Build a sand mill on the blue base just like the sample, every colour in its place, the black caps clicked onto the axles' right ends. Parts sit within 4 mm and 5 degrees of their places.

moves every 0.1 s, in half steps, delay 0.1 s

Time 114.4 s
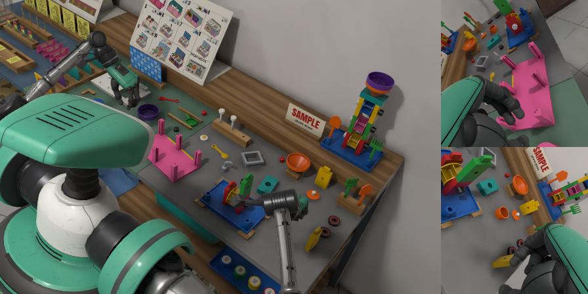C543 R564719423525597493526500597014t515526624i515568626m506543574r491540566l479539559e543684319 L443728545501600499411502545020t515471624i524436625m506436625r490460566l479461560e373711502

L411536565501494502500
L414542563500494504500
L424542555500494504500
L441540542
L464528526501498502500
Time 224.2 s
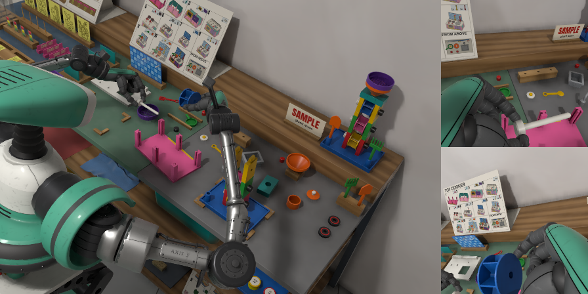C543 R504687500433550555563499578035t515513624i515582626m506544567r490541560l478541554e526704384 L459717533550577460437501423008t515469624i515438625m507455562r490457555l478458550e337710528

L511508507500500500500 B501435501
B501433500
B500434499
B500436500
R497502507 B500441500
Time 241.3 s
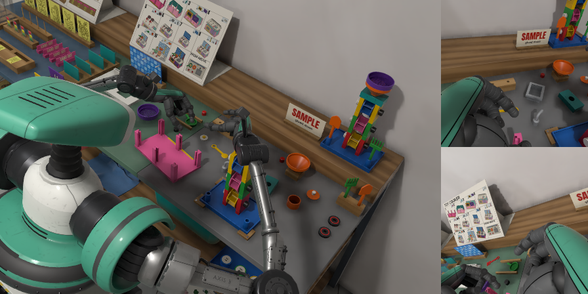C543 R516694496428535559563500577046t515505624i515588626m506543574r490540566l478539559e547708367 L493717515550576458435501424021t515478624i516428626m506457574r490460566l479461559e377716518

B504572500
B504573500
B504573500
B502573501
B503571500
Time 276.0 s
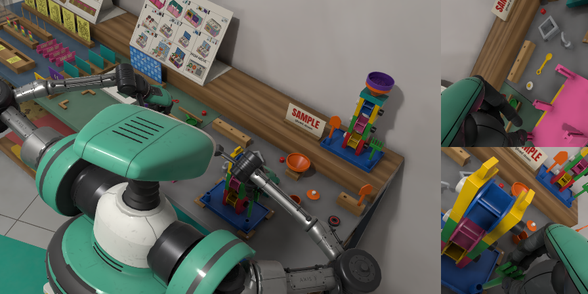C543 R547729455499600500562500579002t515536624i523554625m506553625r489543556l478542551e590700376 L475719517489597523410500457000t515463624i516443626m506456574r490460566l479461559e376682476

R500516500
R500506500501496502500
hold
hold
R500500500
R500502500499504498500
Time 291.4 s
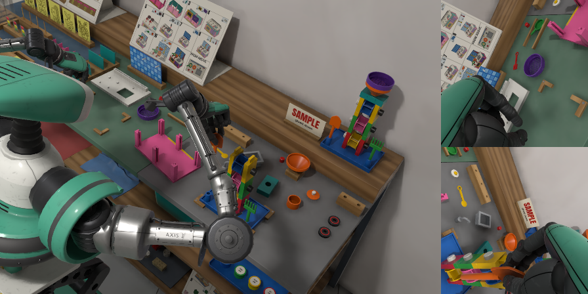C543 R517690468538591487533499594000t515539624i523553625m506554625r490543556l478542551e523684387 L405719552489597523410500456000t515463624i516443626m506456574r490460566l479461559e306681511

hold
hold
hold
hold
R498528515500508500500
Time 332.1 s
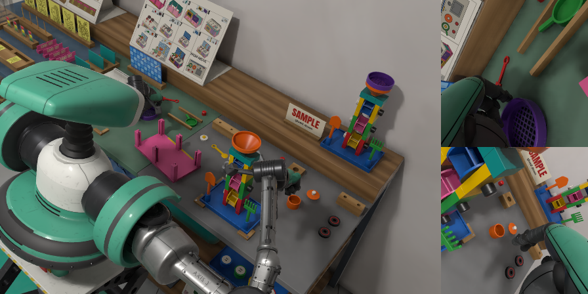C543 R562720444525596490533501594094t515492624i524601626m506601625r490540566l478539559e531686343 L460763581474594522436500423065t515508624i515400626m506456571r491460563l479461556e374722529

Li500497499m500500502r500500502
Ll500500502
L500496500r499500502
L500484500
L500470500r500499501l500499501
L500460500
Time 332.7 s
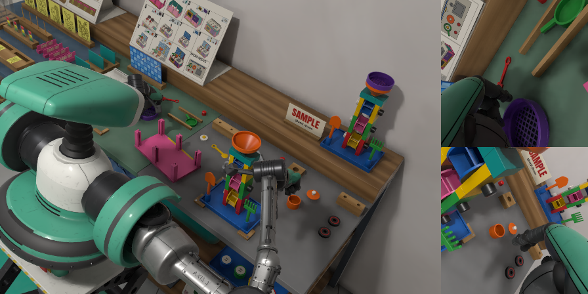C543 R562720444525596490533501594094t515492624i524601626m506601625r490540566l478539559e531686343 L460761581474594522436500423067t515509624i515399625m506456574r490460566l479461559e375722529

L499456498
L496460500
L494468501501498502500
L495482503
L498492501
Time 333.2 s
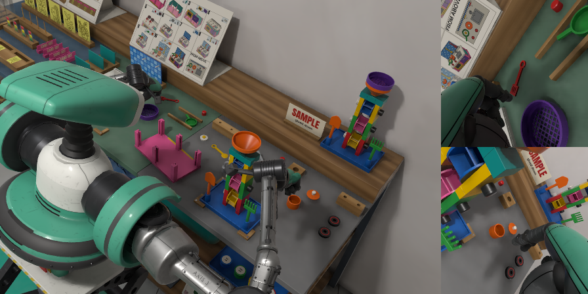C543 R562720444525596490533501594094t515492624i524601626m506601625r490540566l478539559e531686343 L459752581473594522436500423067t515509624i515399625m506456574r490459566l478461560e375719530

hold
hold
L502518499501502497500
L505536497
L502546496
L502542499e498506497
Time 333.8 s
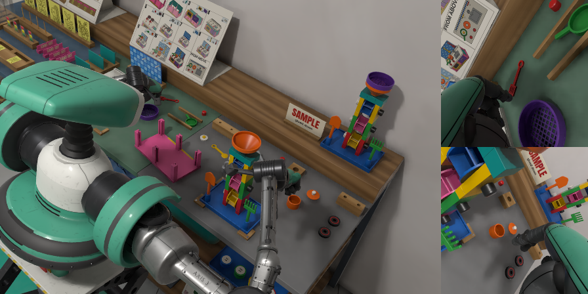C543 R562720444525596490533501594094t515492624i524601626m506601625r490540566l478539559e531686343 L459756581474594522436501424067t515509624i515399625m506456574r490459566l478461560e374721530

L500536500
L500524500
L501514497
hold
hold
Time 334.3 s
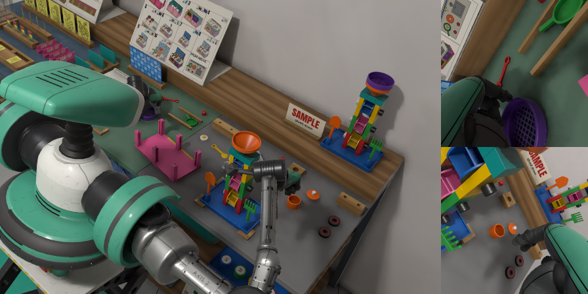C543 R562720444525596490533501594094t515492624i524601626m506601625r490540566l478539559e531686343 L459763581474594522436501423067t515509624i515399625m506456574r490459566l478461560e374721529

hold
Lt500494500i500504500
L498498501i500504500
Lt500494500
Lt500494500
Lt500497501i500493499
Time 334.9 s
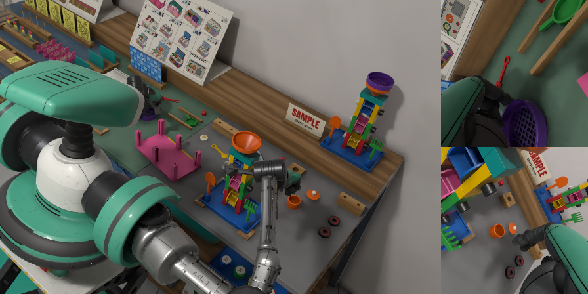C543 R562720444525596490533501594094t515492624i524601626m506601625r490540566l478539559e531686343 L459763581474594522436501423057t515504624i515406627m506456574r490459566l478461560e374721529

Lt500494501i500498500m500500499r500500499l500500499
Lt500489501i500506501m500500497r500500497l501500497
Lt500488501i500510502
Lm500500497r500500497l501500497
Lm500500497r500500497
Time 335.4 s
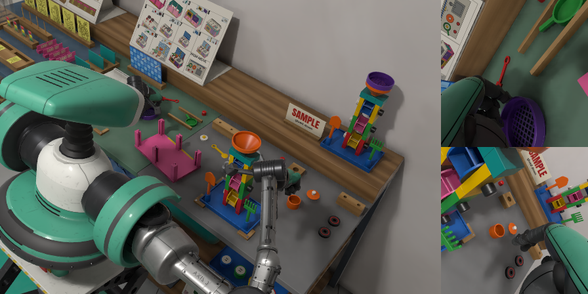C543 R562720444525596490533501594094t515492624i524601626m506601625r490540566l478539559e531686343 L459763581474594523436501423051t515497625i515405627m506456571r490459564l479461557e374721529

Lm500500497r500500497l500500498
Lt501491500m500500497r500500497l500500498
Lm500500497r500500497l500499498
hold
Lt500491500m500500497r500499498l500499498
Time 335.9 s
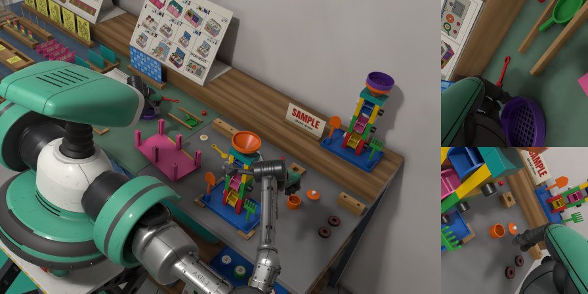C543 R562720444525596490533501594094t515492624i524601626m506601625r490540566l478539559e531686343 L459763581474594523436501423051t515496625i515404627m506456567r491460559l479460554e374721529

L499486498
L499466498
L506444491500506500500i501509501m500499499r499499498l500499499
L517430478500514500500
L529420459498522501500
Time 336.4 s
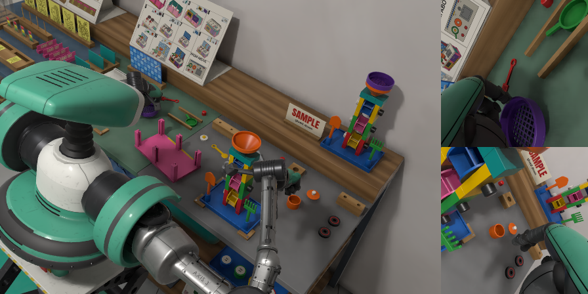C543 R562720444525596490533501594094t515492624i524601626m506601625r490540566l478539559e531686343 L460757580475594523435501424051t515496625i515405627m506456564r490459557l479459552e374720530

L540418446498528501500t500489500i500508501r500499499
L546418437500532500500
L547420432500532500500
L550424428498532501500e534482514
L552428427498532501500e542480515
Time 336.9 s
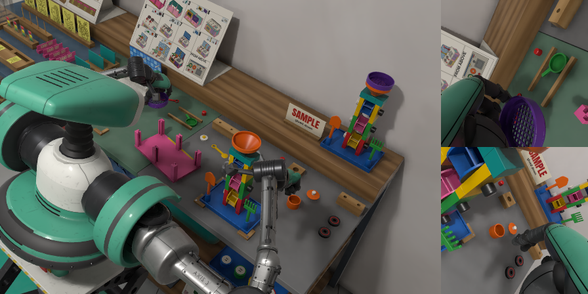C543 R562720444525596490533501594094t515492624i524601626m506601625r490540566l478539559e531686343 L470737567481594529418501443051t515496625i515405626m506455563r490457556l478458551e378716533

L553432426500532500500
L554434423499532498500
L556436422497534499500
L556438422498534501500
L556440422500532500500
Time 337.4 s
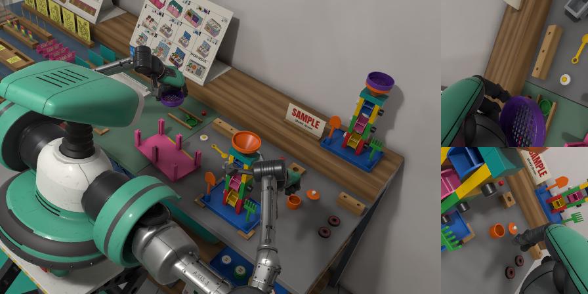C543 R562720444525596490533501594094t515492624i524601626m506601625r490540566l478539559e531686343 L483719548490594532405501469051t515496625i515405626m506455563r490457556l478458551e391712536

L556442419500532500500
L558444418500534500500
L558446418500534500500
L557446416500534500500
L557448416499534498500
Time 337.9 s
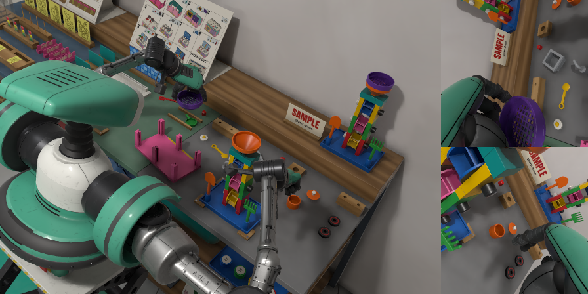C543 R562720444525596490533501594094t515492624i524601626m506601625r490540566l478539559e531686343 L499705527499594535400500498051t515496625i515405626m506455563r490457556l478458551e410706535

L559452415499534498500e569464479
L560454414498536501500
L560456414500536500500
L560462414499536498500e560458471
L560466414499538498500e552452471
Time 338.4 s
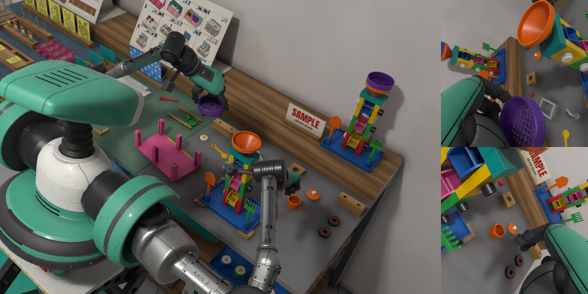C543 R562720444525596490533501594094t515492624i524601626m506601625r490540566l478539559e531686343 L514692505509594533404499529051t515496625i515405626m506455563r490457556l478458551e429697529

L562468413499540498500e554458462
L563476411499540498500
L563486411499542498500
L555502420500540500500e542480458
L544512441499534498500e524478474
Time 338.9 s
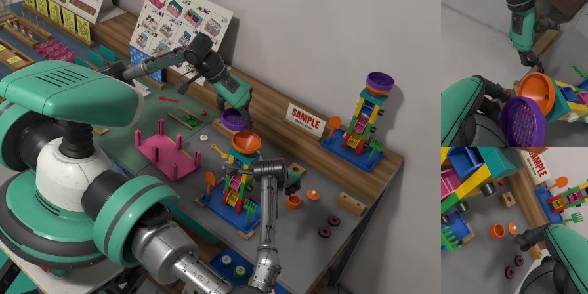C543 R562720444525596490533501594094t515492624i524601626m506601625r490540566l478539559e531686343 L531686482520594527420500561051t515496625i515405626m506455563r490457556l478458551e444687518

L526516466499522498500e510486489
L511510487499510498500e502496496
hold
hold
hold
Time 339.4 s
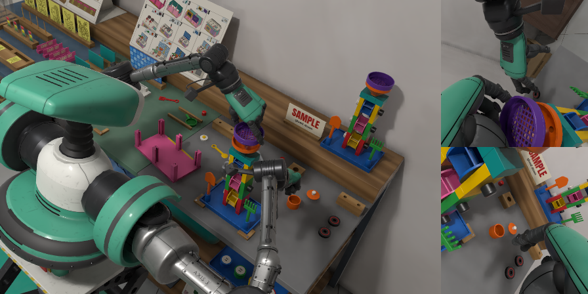C543 R563720444525596490533501594094t515492624i524601626m506601625r490540566l478539559e531686343 L537688473525594523432500573051t515496625i515405626m506455563r490457556l478458551e448684514

hold
hold
L499498503
hold
hold
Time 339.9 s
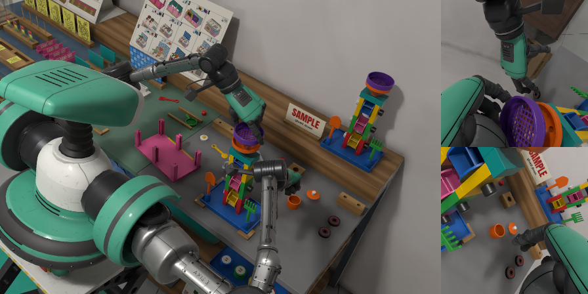C543 R562720444525596490533501594094t515492624i524601626m506601625r490540566l478539559e531686343 L537688473525594523432500573051t515496625i515405626m506455563r490457556l478458551e448684515

L500500500
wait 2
L498504501
L497506502499502498500e492498510
L497508502e487494513
L497508502497500499500e488494512
L498508501
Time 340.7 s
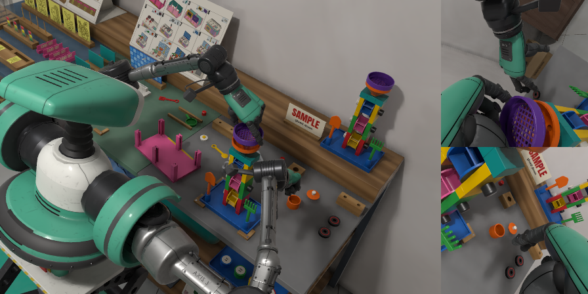C543 R562720444525596490533501594094t515492624i524601626m506601625r490540566l478539559e531686343 L537689474526594522433501574051t515496625i515405626m506455563r490457556l478458551e446683516

L498510501t502490500i500510501
L500508500499500498500
L499510498
L499510498
L500510500t499490500
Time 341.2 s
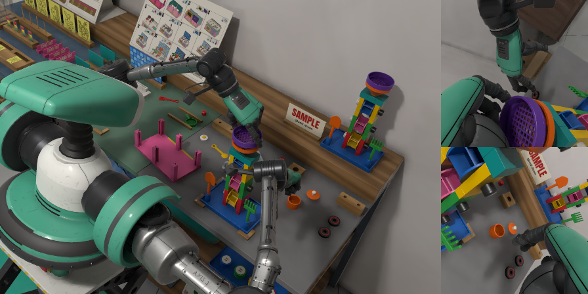C543 R562720444525596490533501594094t515492624i524601626m506601625r490540566l478539559e531686343 L537692474526594521432502574051t517496625i515405626m506455563r490457556l478458551e445685517

L500510500
L498508501
L498504501
hold
hold
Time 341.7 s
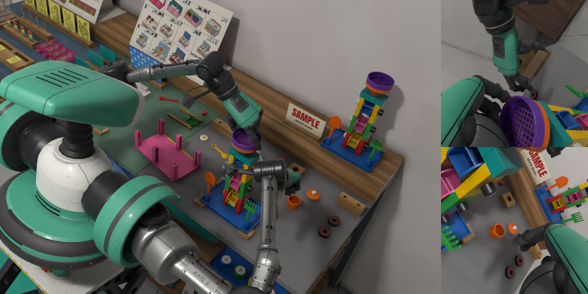C543 R562720444525596490533501594094t515492624i524601626m506601625r490540566l478539559e531686343 L537694474526594521432502574051t515496625i515405626m506455563r490457556l478458551e445686518

Lt500495500i500505501
Lt501500500i500501500
Lt500501500i500499500
Lt500501500i500499500
Lt500502500i500498500
Lt500503500i500498500
Lt500510500i500494499m500501504r500500503l500502502
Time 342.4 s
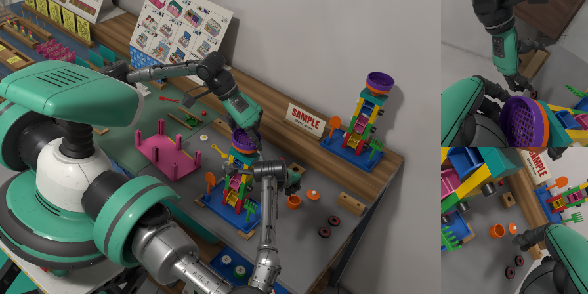C543 R562720444525596490533501594094t515492624i524601626m506601625r490540566l478539559e531686343 L537694474526594521432502574055t515498624i515402626m506455563r490457556l478458551e445686518

Lm500501507r500501503l501502503
Li501498499m500501507r500502507l501502504
Lt500502500i501500500m500500506r500501504l501501505
Li500499500m500500504r500500504
Lr500500502l500500503
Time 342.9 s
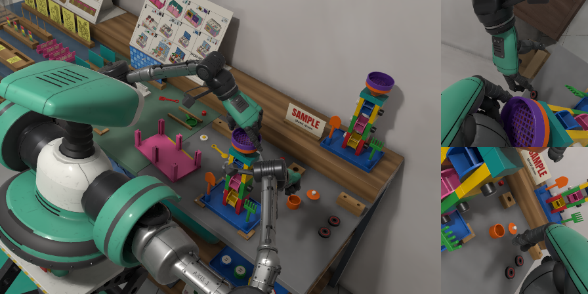C543 R562720444525596490533501594094t515492624i524601626m506601625r490540566l478539559e531686343 L537694474526594521432502574065t515509624i515401626m506457572r490459562l479461557e445686518

Lr500500502
Lm500500501r500500502
L500488500l500500501
L499468498r500501501
L487454510500494500500
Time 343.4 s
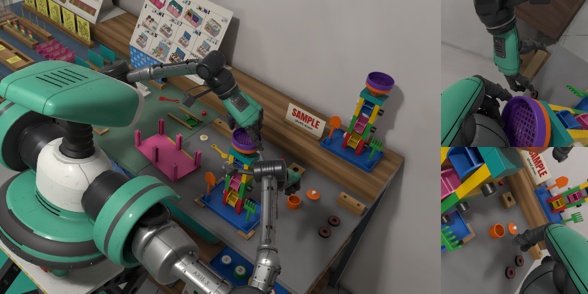C543 R562720444525596490533501594094t515492624i524601626m506601625r490540566l478539559e531686343 L537692474526594521432502573066t515508624i515398625m506457574r490459565l478461559e445686518

L466456532498480501500
L443468556498470501500
L427484569498466501500e437496550
L422494575498464501500e426500552
L421502578497464502500e424508548
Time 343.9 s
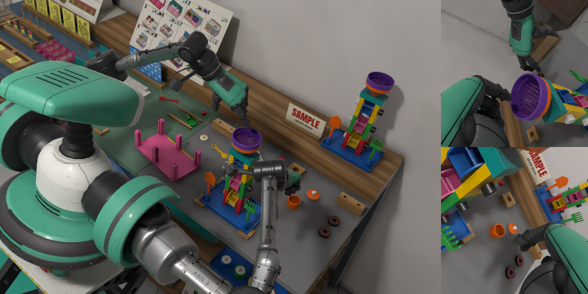C543 R562720444525596490533501594094t515492624i524601626m506601625r490540566l478539559e531686343 L525685486521595525418503558066t515508624i515398625m506457574r490460566l478461560e437682524

L422508575497466502500e423512542
L422514575497466502500e418512538
L423514577498466501500e416512532
L421518578499468503500
L423520577498470504500
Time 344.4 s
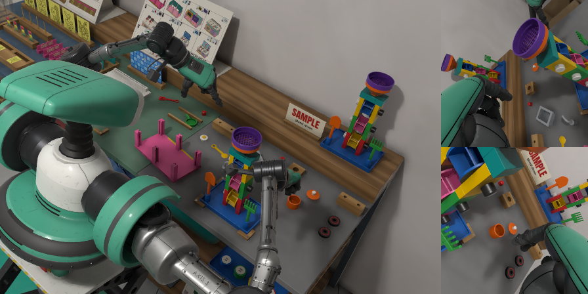C543 R562720444525596490533501594094t515492624i524601626m506601625r490540566l478539559e531686343 L504688506512595528405503530066t515509624i515398625m506457574r490460566l478461560e416685535

L423520574498470504500
L424522576498468501500
L423520577498470501500
L423522577498470504500
L422522575498470504500
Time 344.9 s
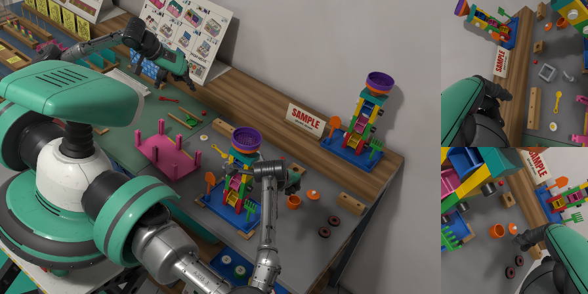C543 R562720444524596490533501594094t515492624i524601626m506601625r490540566l478539559e531686343 L484693525504596528400503503066t515509624i515398625m506457574r490460566l478461560e394691538

L423524574498470501500
L424524576498472501500e412506483
L423524577499472503500
L423522577499472503500
L423520574498472501500
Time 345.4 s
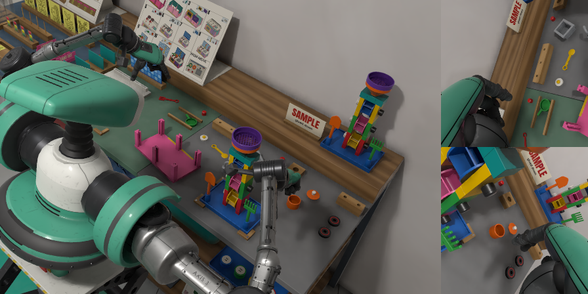C543 R562720444525596490533501594094t515492624i524601626m506601625r490540566l478539559e531686343 L464700545495596527403501477066t515509624i515398625m506457574r490460566l478461560e371693535

L425520573498472501500
L433516566498476501500
L446512554498482501500
L464506533501488502500
R500500500 L483504515
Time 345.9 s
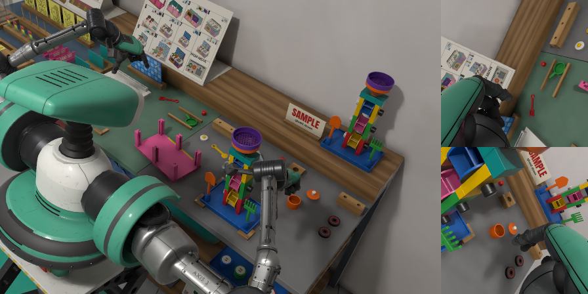C543 R562720444525596490533501594094t515492624i524601626m506601625r490540566l478539559e531686343 L447704561489597523409500458066t515509624i515398625m506457574r490460566l478461560e356693528

hold
hold
hold
hold
hold
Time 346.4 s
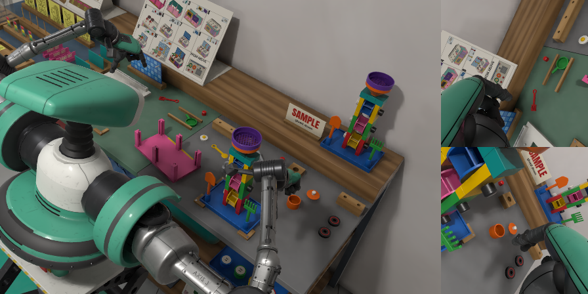C543 R562720444525596490533501594094t515492624i524601626m506601625r490540566l478539559e531686343 L446704562488596524410500457066t515509624i515398625m506457574r490460566l478461560e355693527

L499498498
hold
hold
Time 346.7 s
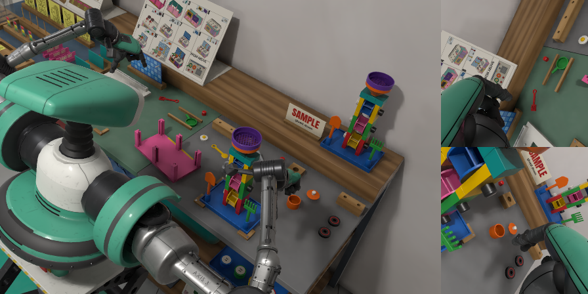C543 R562720444525596490533501594094t515492624i524601626m506601625r490540566l478539559e531686343 L446704562488596524410500457066t515509624i515398625m506457574r490460566l478461560e355693527

hold
hold
hold
hold
hold
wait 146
done
